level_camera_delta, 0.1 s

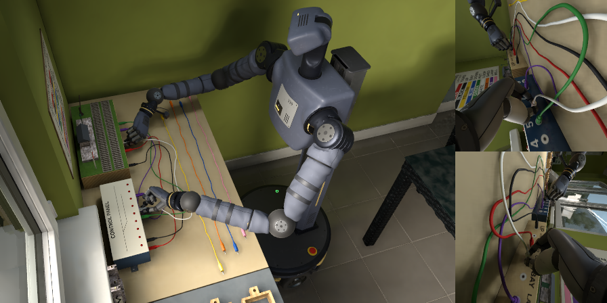R -348 1368 1214, -76 57 -30, 32 -7 -94, 0, tips 15 38 124, 16 57 125, 6 45 63, -10 43 56, -22 41 51. L -238 1369 892, -77 58 -26, 31 -2 -95, 0, tips 16 -38 123, 16 -58 126, 7 -45 62, -10 -43 56, -22 -42 51. Base. Camera 1413, 4 76 65, 100 -5 0

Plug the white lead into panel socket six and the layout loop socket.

R492502499500501500500t504534482i508465480m500499500r500499500l500500500 L499502498500499501500t504467483i508536479m500501501r500500500l500500500 B500500500
